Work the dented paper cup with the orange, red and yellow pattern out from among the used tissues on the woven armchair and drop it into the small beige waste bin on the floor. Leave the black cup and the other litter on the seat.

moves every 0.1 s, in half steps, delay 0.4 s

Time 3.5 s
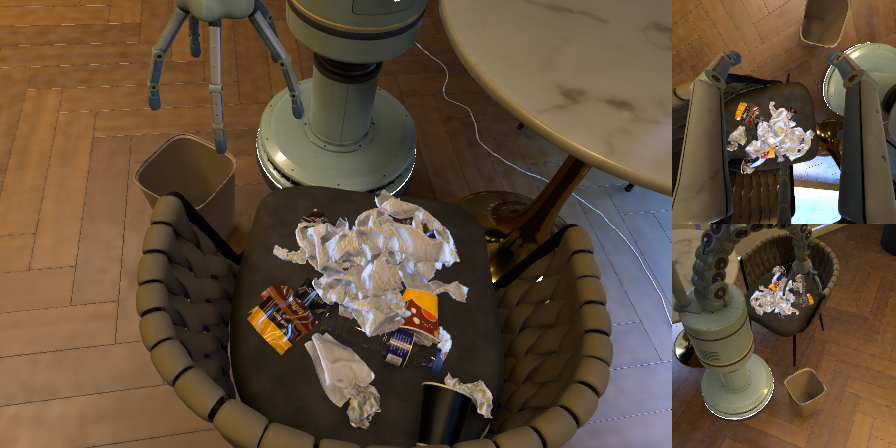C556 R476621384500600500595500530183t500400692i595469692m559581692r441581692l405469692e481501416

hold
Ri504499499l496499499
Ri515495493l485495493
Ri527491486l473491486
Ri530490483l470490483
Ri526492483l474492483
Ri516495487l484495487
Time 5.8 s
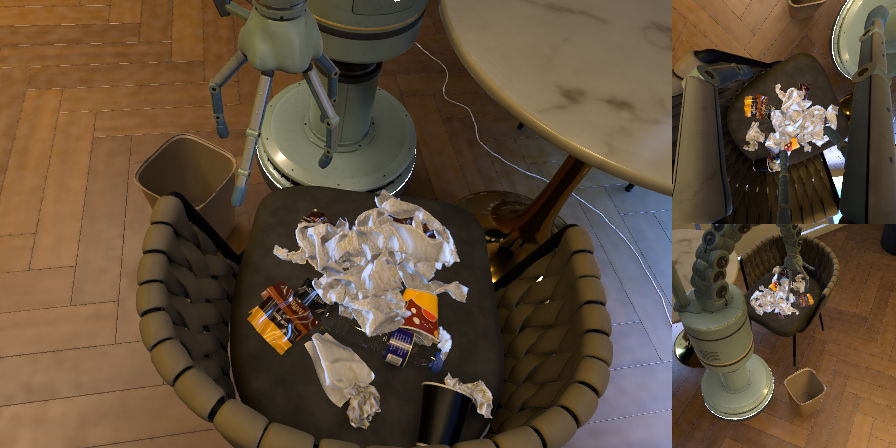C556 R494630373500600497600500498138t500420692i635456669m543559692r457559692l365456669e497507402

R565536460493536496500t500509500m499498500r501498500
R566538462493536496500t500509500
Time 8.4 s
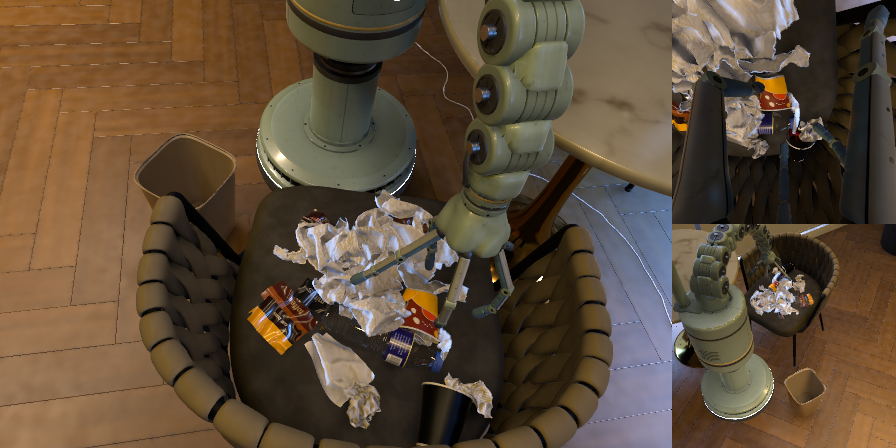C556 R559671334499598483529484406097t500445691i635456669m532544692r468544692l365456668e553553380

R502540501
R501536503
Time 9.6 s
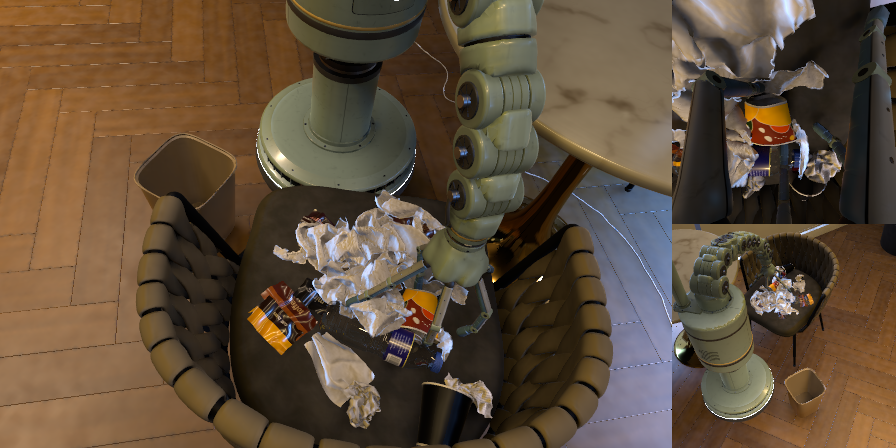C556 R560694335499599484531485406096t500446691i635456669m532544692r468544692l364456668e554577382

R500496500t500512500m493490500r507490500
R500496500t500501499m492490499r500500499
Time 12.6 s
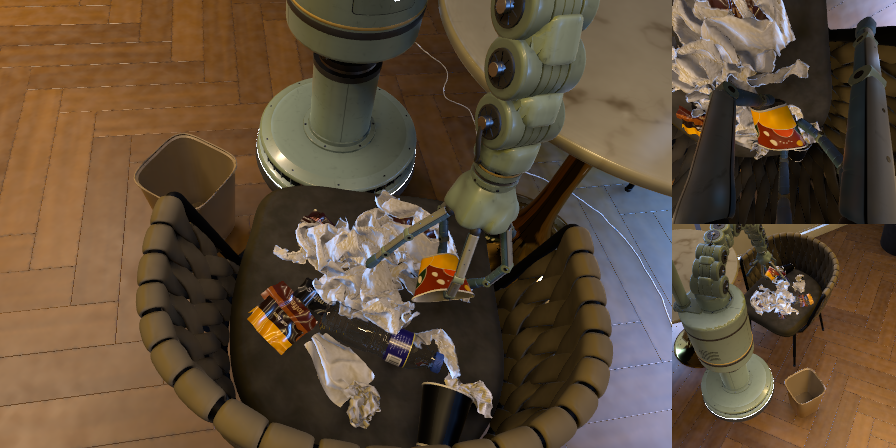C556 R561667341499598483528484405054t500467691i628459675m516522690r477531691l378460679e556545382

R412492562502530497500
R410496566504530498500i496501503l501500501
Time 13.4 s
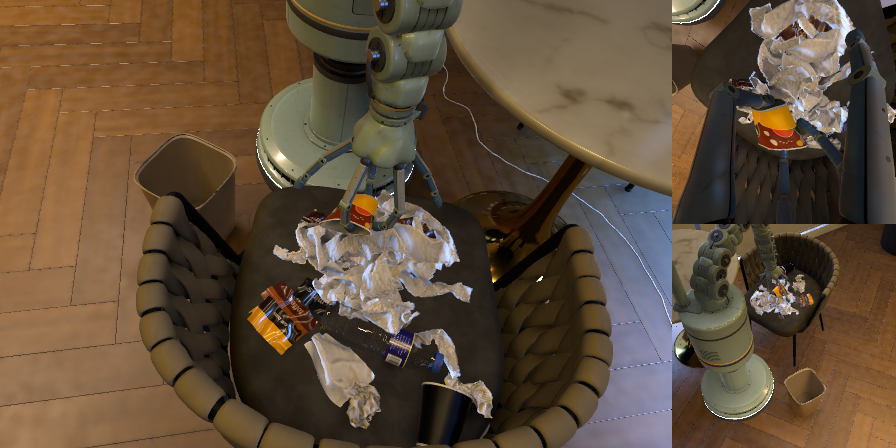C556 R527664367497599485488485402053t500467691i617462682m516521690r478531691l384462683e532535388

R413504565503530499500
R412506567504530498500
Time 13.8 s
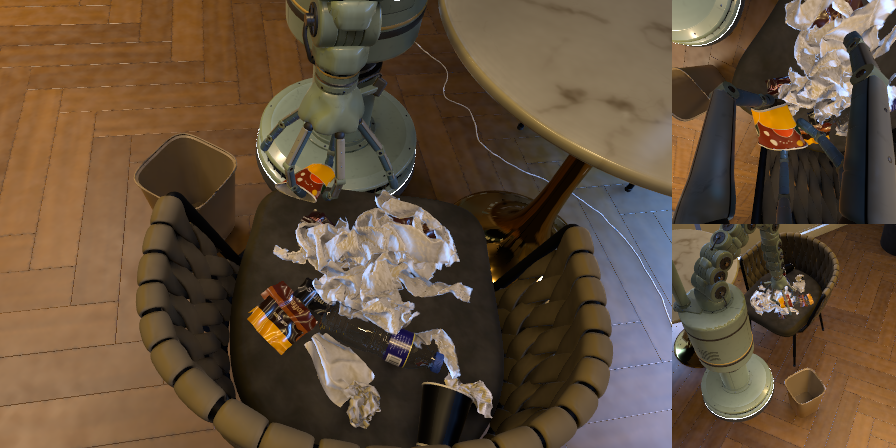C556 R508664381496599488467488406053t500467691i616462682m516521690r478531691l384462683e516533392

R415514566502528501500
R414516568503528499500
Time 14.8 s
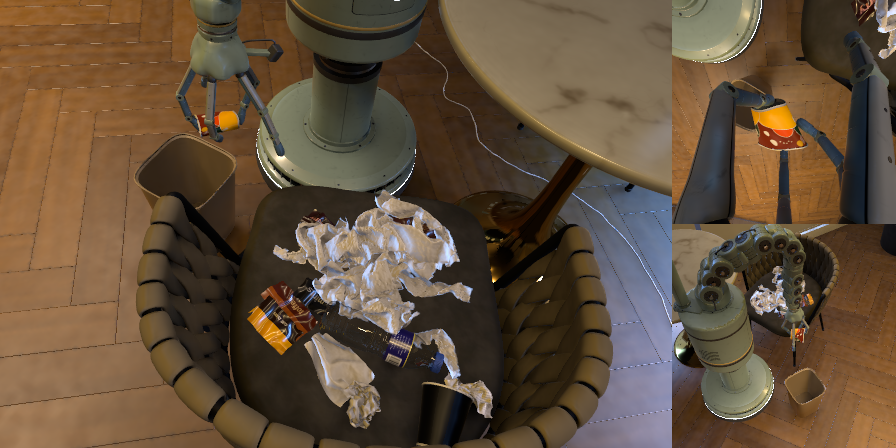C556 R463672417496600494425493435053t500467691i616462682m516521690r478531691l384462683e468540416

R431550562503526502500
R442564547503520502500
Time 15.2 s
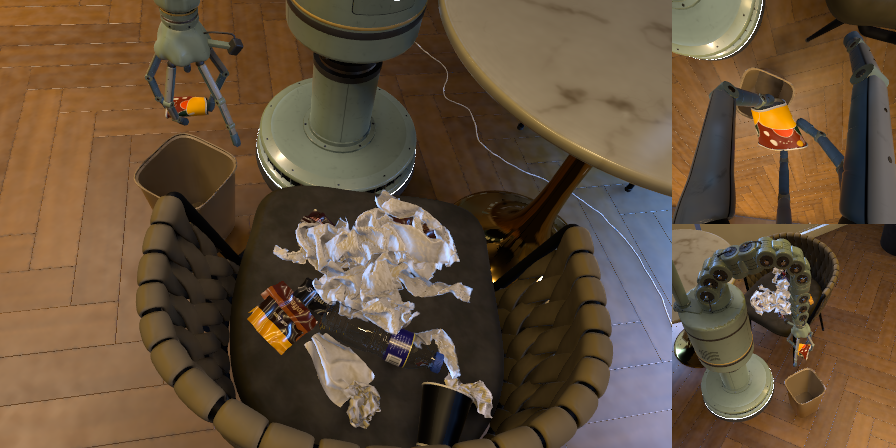C556 R446678432496600496413494450053t500467691i616462682m516521690r478531691l384462683e451546431

R490546506
R494536499
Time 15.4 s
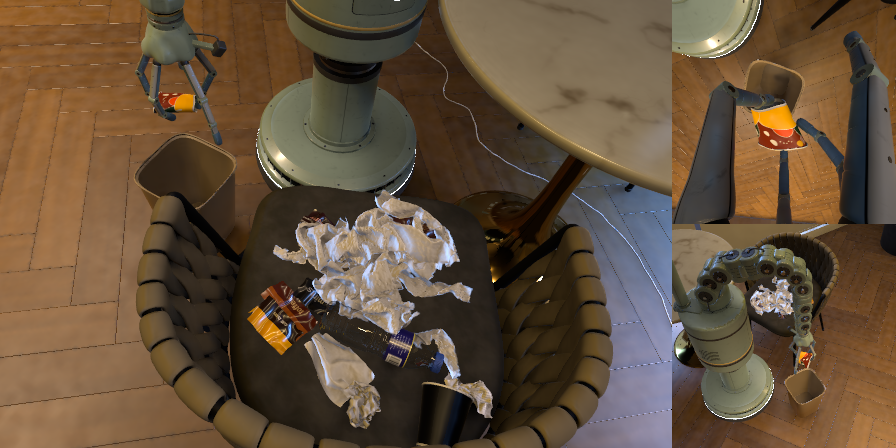C556 R439684439496600498409495458053t500467691i616462682m516521690r478531691l384462683e444551439

R495534504499502502500
R495540504
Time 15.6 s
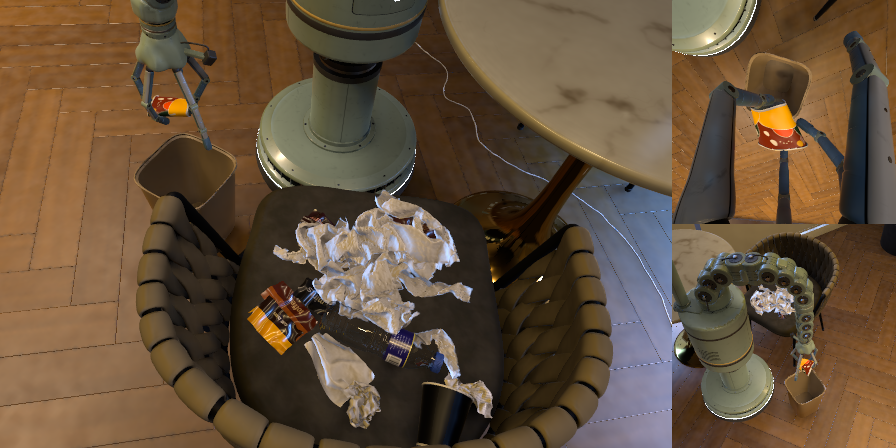C556 R436690442496600498408496462053t500466691i616462682m516521690r478531691l384462683e441559444

R494558499e502556501
R493580500e505582535
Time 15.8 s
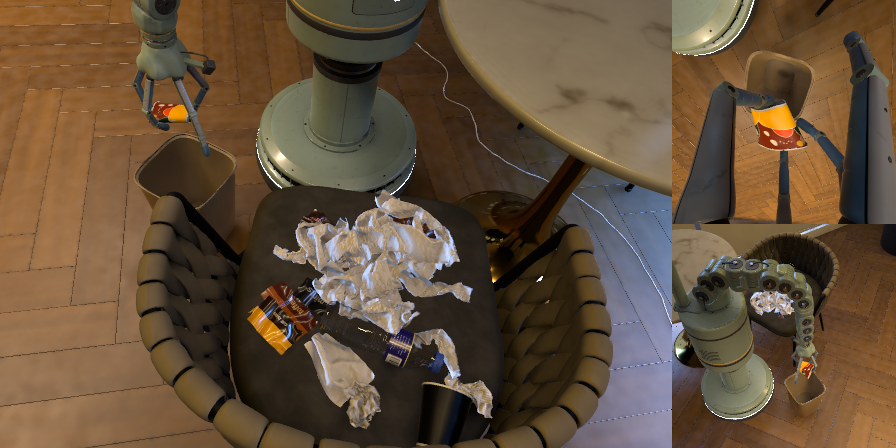C556 R434696442496600499407496463053t500467691i616462682m516521690r478531691l384462683e441564445

R494590499
R492584490e514594552
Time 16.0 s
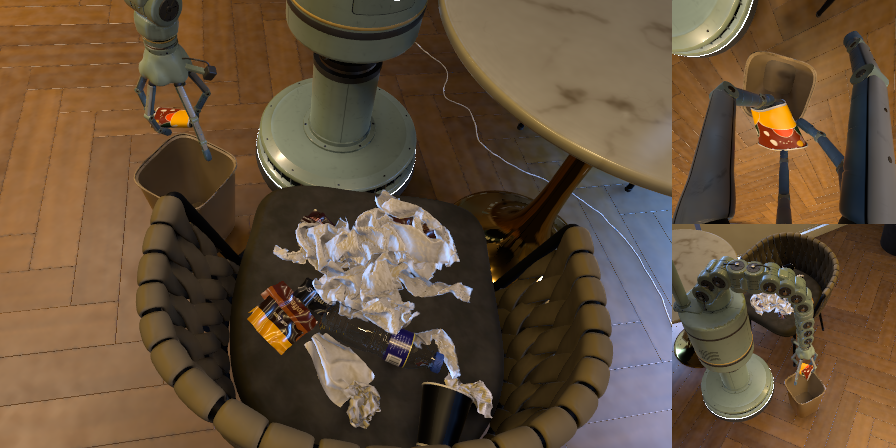C556 R435700443497600498407496464053t500466691i616462682m516521690r478531691l384462683e440568446

R491562495e510564527
R490532501e504532498
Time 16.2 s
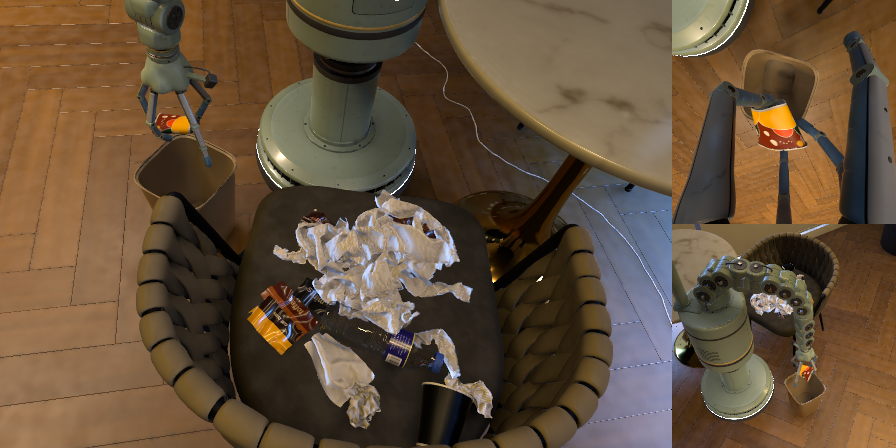C556 R435706443496600499407496464053t500467691i616462682m516521690r478531691l384462683e440573446

R495516501e502514489
Re500504493
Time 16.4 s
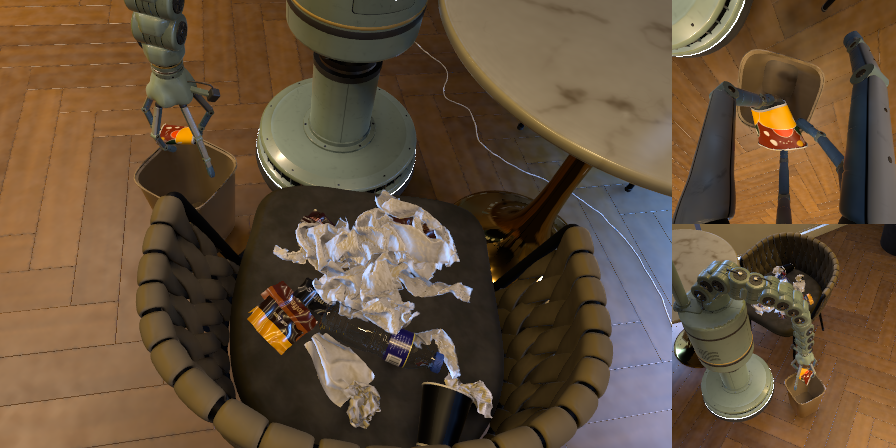C556 R435716443497600499407496463053t500467691i616462682m516521690r478531691l384462683e441582450

R497502501
hold
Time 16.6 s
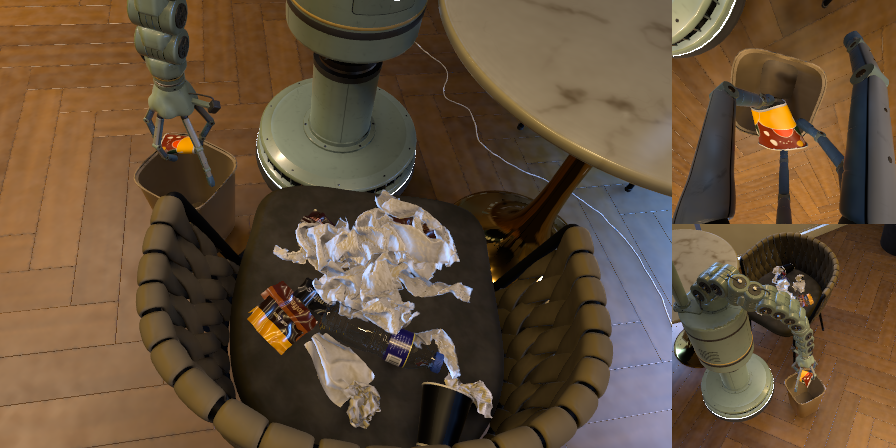C556 R435721442496600499407496464053t500467691i616462682m516521690r478531691l384462683e442590454

hold
hold
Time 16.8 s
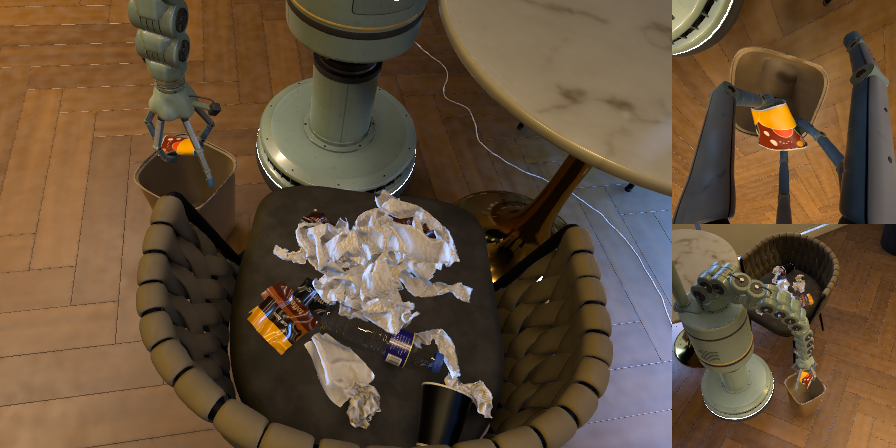C556 R434722443496600499407495464053t500467691i616462682m516521690r478531691l384462683e442592453

hold
hold
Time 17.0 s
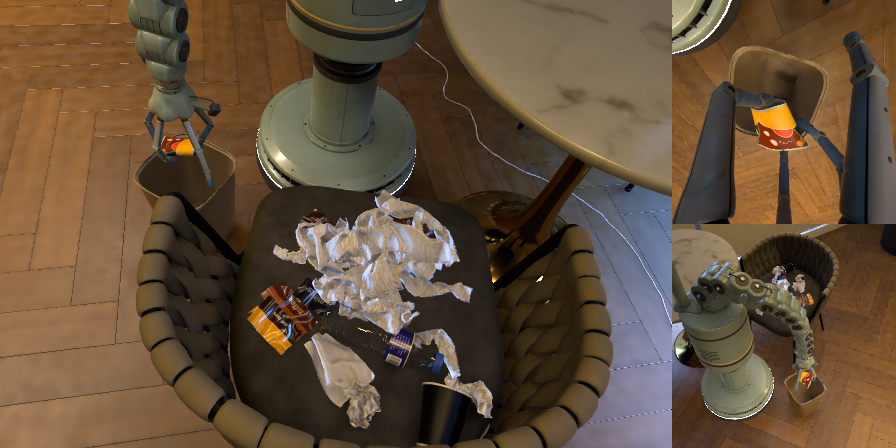C556 R434722443495600498407495464053t500467691i616462682m516521690r478531691l384462683e442592453

hold
Rt500504499r503496500
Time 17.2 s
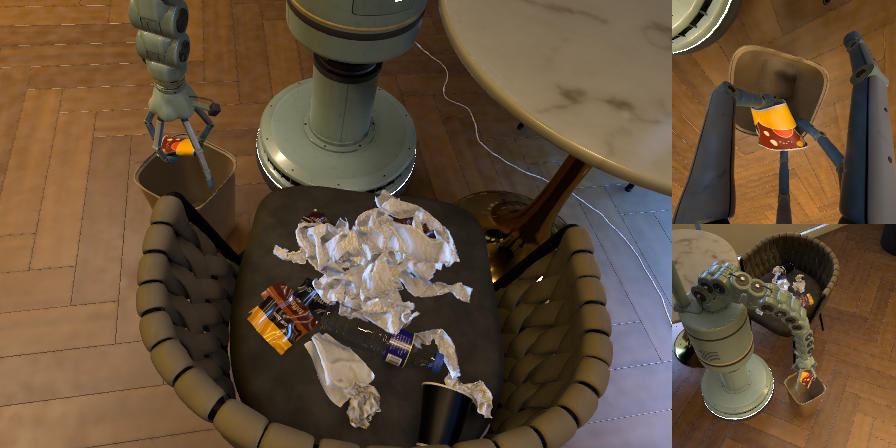C556 R434722443495600498407495464053t500466691i616462682m516521690r478531691l384462683e442592453

Rt500501500r501499500
Rt500499500r500501500
Rt500499500m501501500r499501500
Rt500499500m502502500r499502500
Rt500498500m502503500r499502500
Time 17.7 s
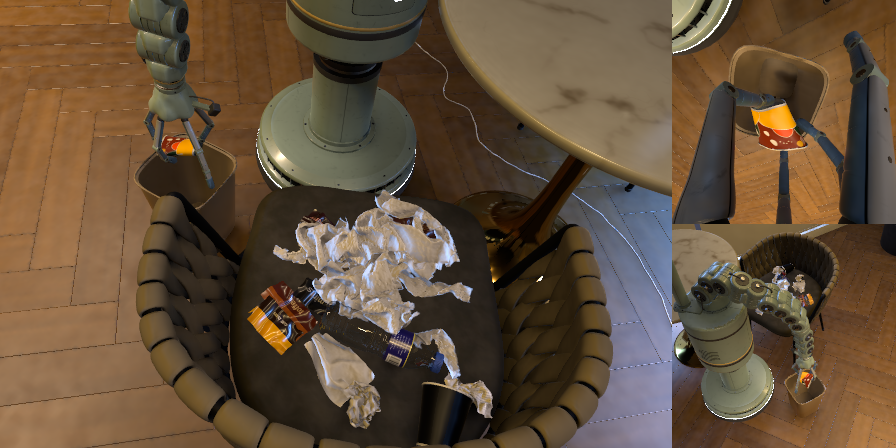C556 R434722443495600499407495464053t500467691i616462682m516521690r478531691l384462683e442592453

Rt500494500i505498497m505508501r497505500l495498497
Rt500489500i513496491m510514501r494509500l486496491
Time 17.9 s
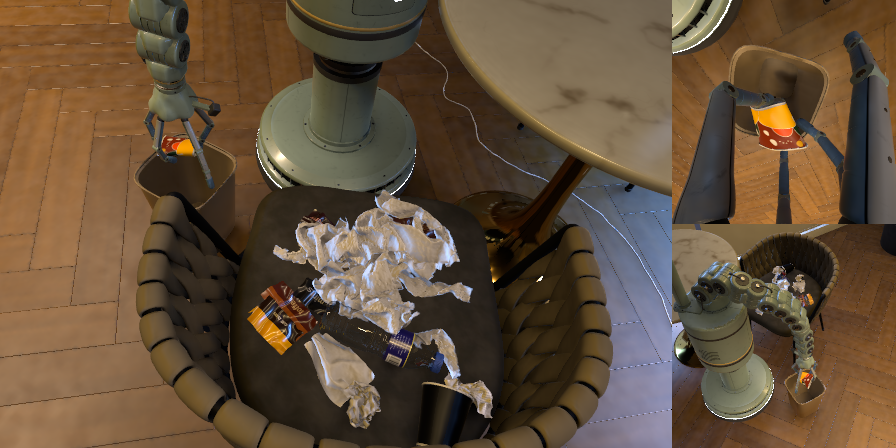C556 R434722443495600499407495464055t500465692i616462682m516521690r477532691l384462683e442592453

Rt500487500i516495488m511516501r492511500l483495488
Ri514495489m508511500r495506500l487496489
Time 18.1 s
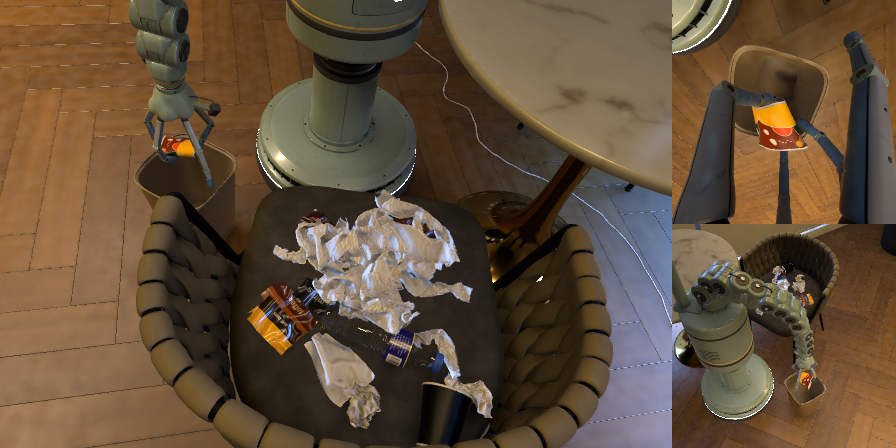C556 R434722443495600499407495464057t500464692i616462682m516522690r476532691l384462683e442592453

Ri509497492r499501500l493498493
Ri505498496r502498500l495498495
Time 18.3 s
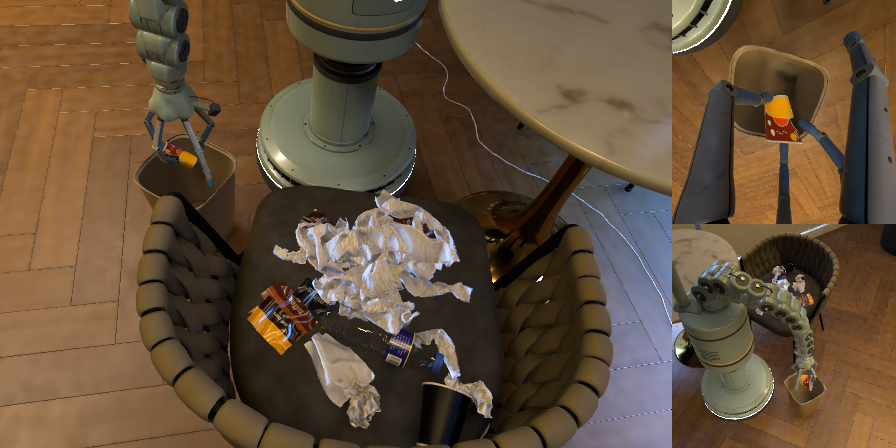C556 R434722443495600499407495464062t500462692i617462682m518525691r475534691l383462682e442592453

R499498502t500497500i503499498m502503500r500501500l497499498
R499490502t500491500m506508500r496506500
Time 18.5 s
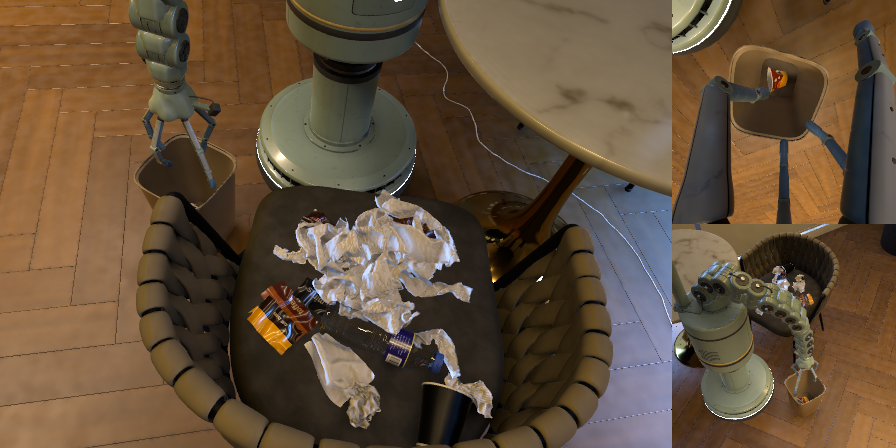C556 R434722443495600499407495464083t500453692i628458674m526536692r470541692l371458674e442592453

R500478500t500486500m508512500r492511500l495498495
R501460498t500484500i501500499m510513500r490513500l495498495
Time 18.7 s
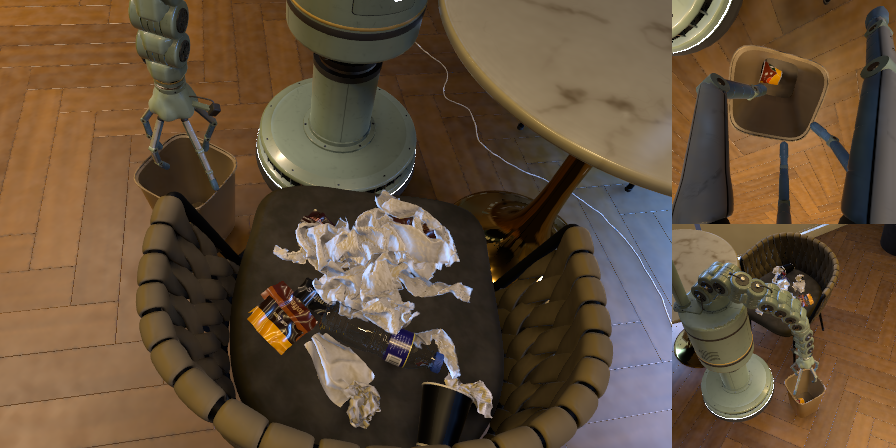C556 R434722443495600499407495464091t500449692i635456668m530541691r468543692l369458673e442592453

R500444500t500484500m510513500r490514500
R502430501
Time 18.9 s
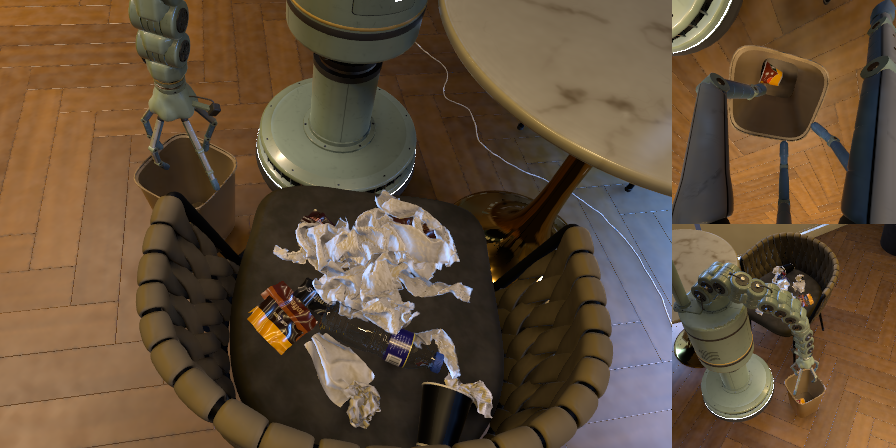C556 R434722443495600499407495464091t500449692i638455666m530541691r469542692l369457672e442592453

R504422500i503499497
R507418504
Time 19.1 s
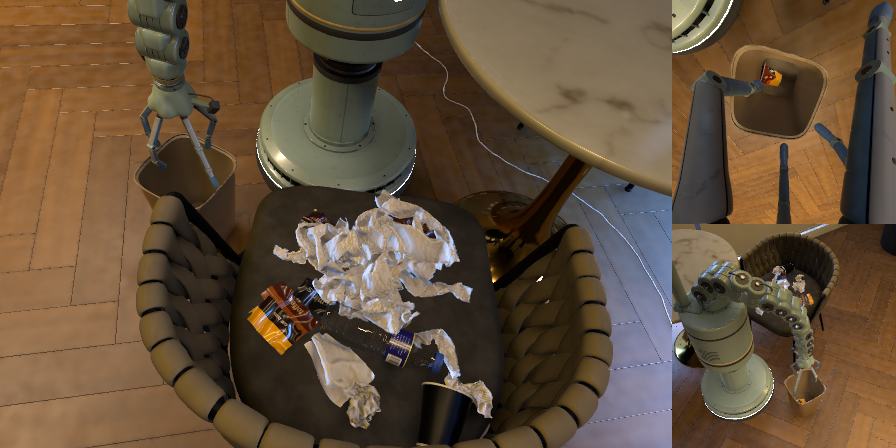C556 R434720443495600498407495464108t500439692i637456667m535549692r465548692l366456670e442589452

R506420506
R509430508
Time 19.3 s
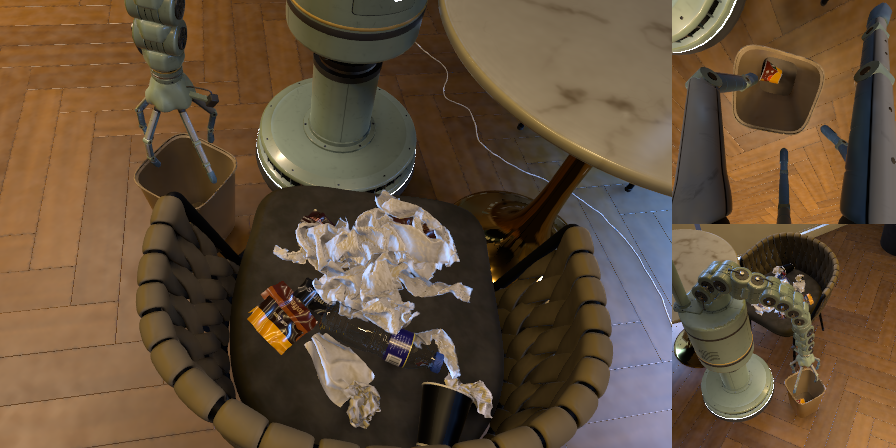C556 R433714443495600498407495464130t500428692i636456668m542557692r458558692l362455666e441583449

R507438500
R512458503
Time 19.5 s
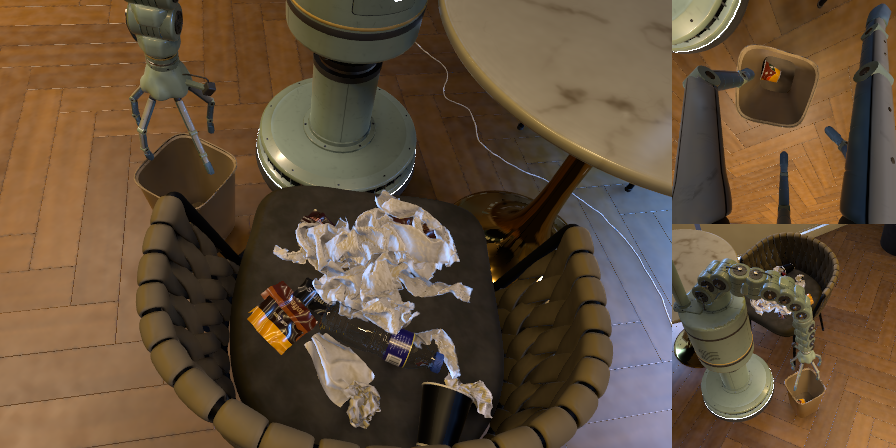C556 R433706442495600498407494464140t500424692i636456668m545561692r455562692l362455666e440575447

R506474501
R507490504
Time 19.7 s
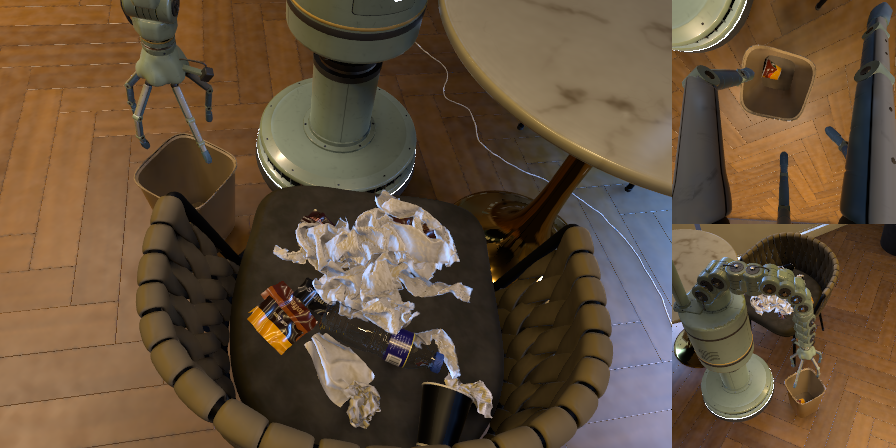C556 R433697443494600499407494464141t500424692i637456667m545562692r455562692l362455666e440566446

hold
hold
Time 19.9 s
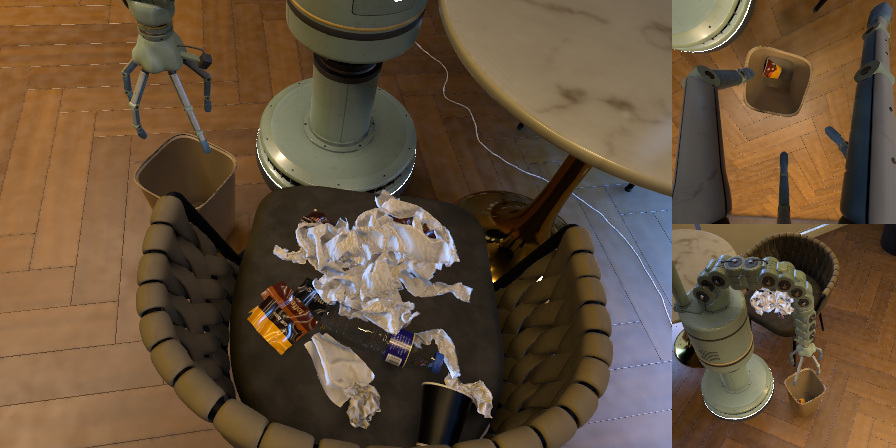C556 R433691443494600498407494464141t500424692i637456667m545562692r455562692l362455666e440560445

R502500501
hold
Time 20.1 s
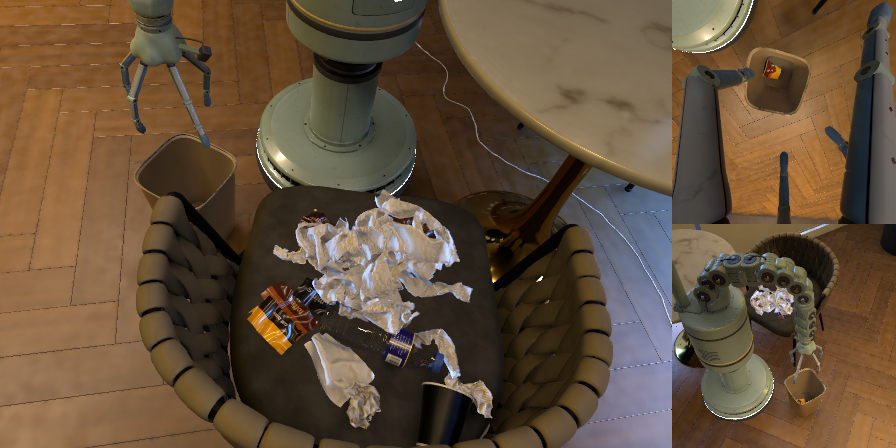C556 R433688443495600498407494464141t500424692i637456667m545562692r455562692l362455666e440556445

hold
hold
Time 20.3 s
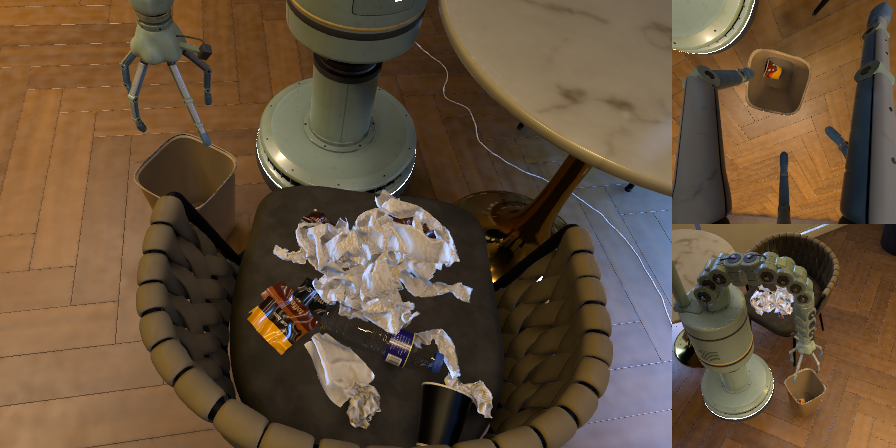C556 R434687443495600498407495464141t500424692i637456667m545562692r455562692l362455666e440556445

hold
hold
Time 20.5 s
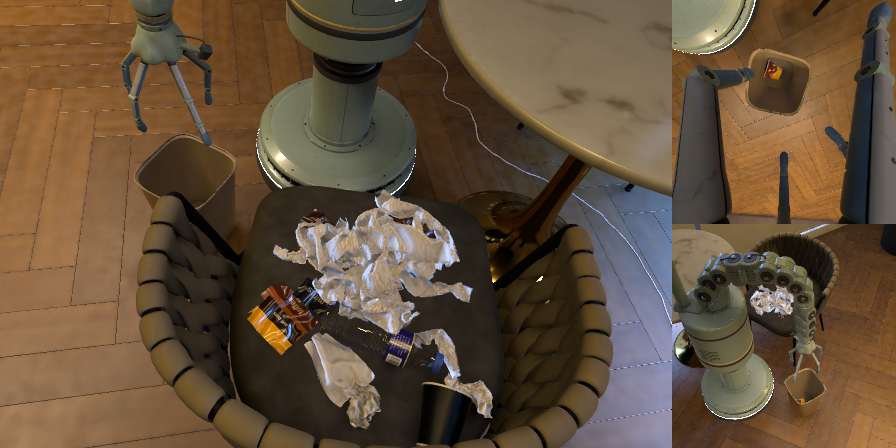C556 R434687443495600498407495464141t500424692i637456667m545562692r455562692l362455666e440556445

hold
hold
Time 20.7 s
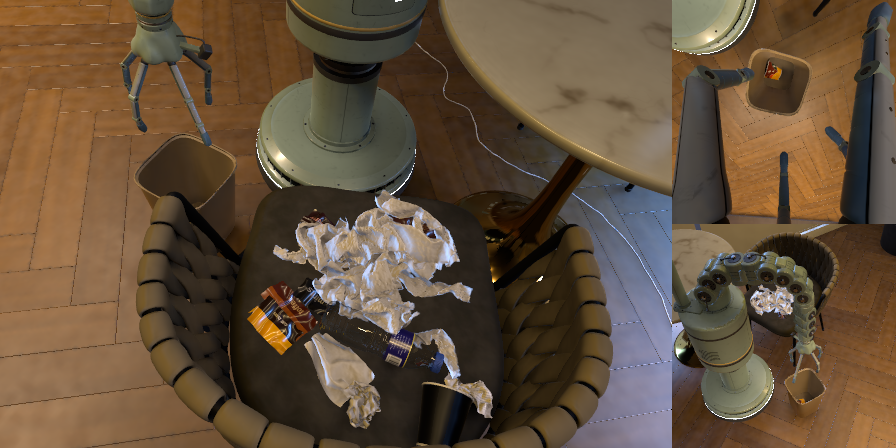C556 R434687443495600499407495464141t500424692i637456667m545562692r455562692l362455666e440556445

hold
hold
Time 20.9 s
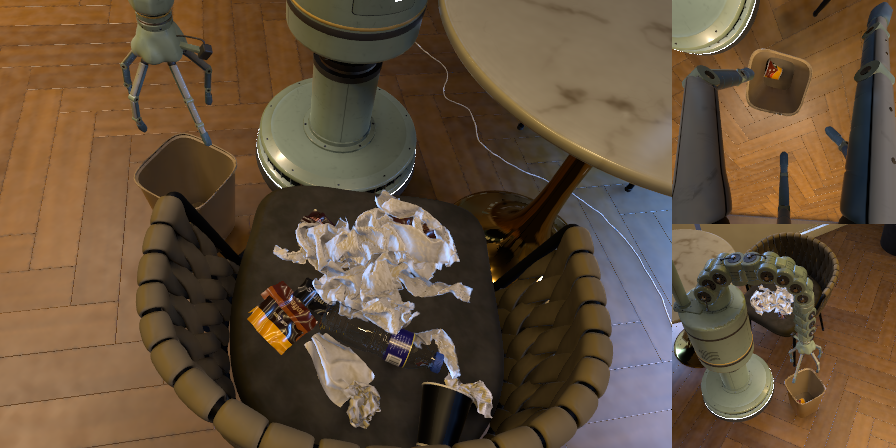C556 R434687443495600499407495464141t500424692i637456667m545562692r455562692l362455666e440556445

hold
hold
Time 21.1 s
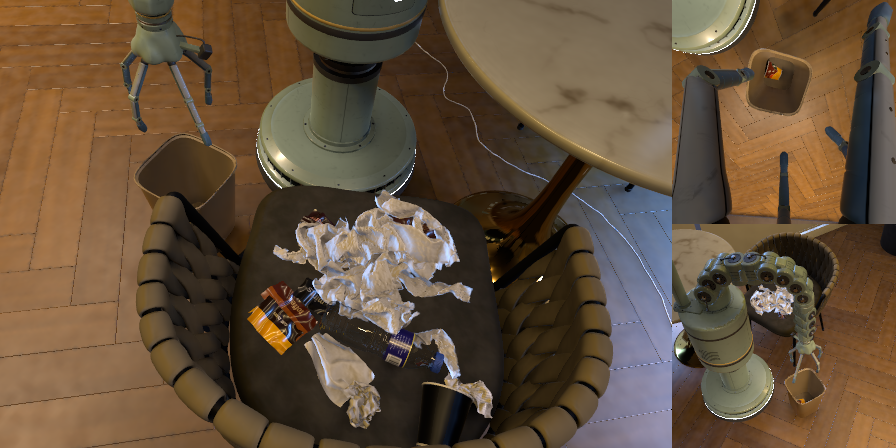C556 R434687443495600499407495464141t500424692i637456667m545562692r455562692l362455666e440556445

hold
hold
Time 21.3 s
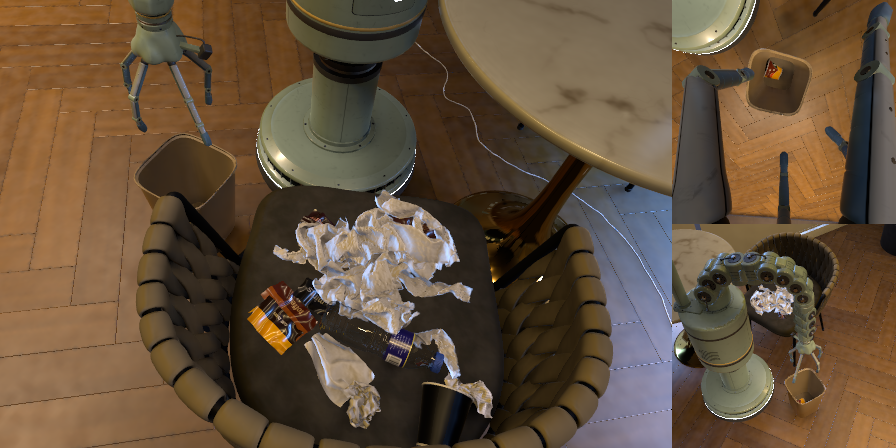C556 R434687443495600499407495464141t500424692i637456667m545562692r455562692l362455666e440556445

hold
hold
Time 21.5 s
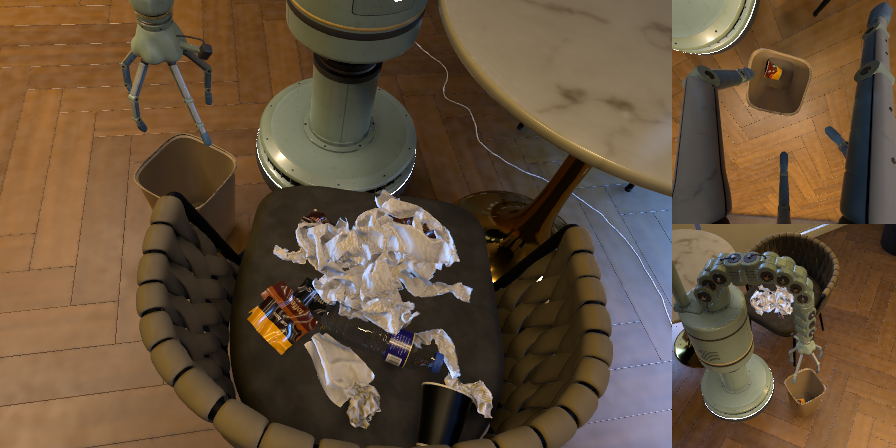C556 R434687443495600499407495464141t500424692i637456667m545562692r455562692l362455666e440556445

hold
hold
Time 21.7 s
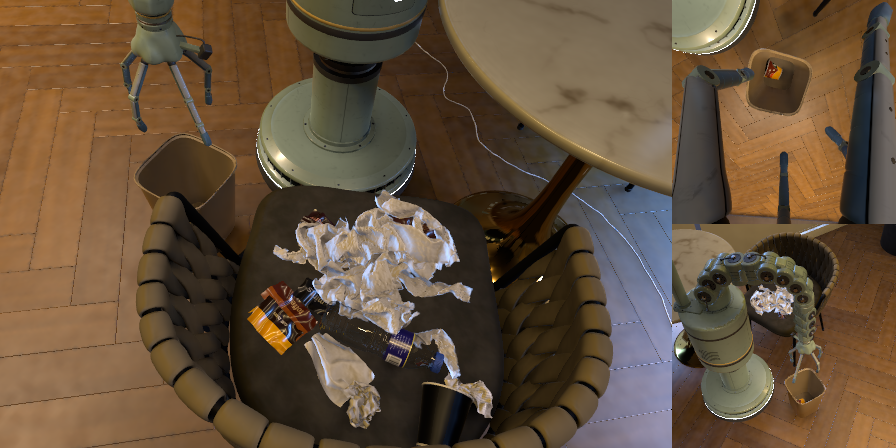C556 R434687443495600499407495464141t500424692i637456667m545562692r455562692l362455666e440556445

hold
hold
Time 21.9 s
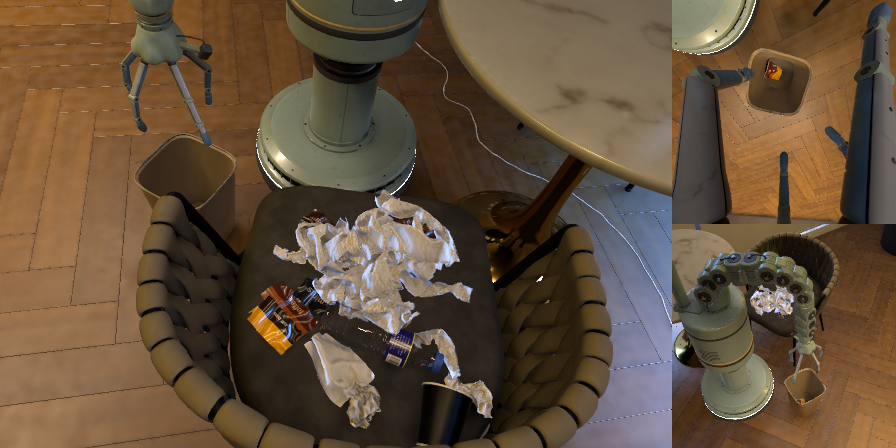C556 R434687443495600499407495464141t500424692i637456667m545562692r455562692l362455666e440556445

hold
hold
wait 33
done
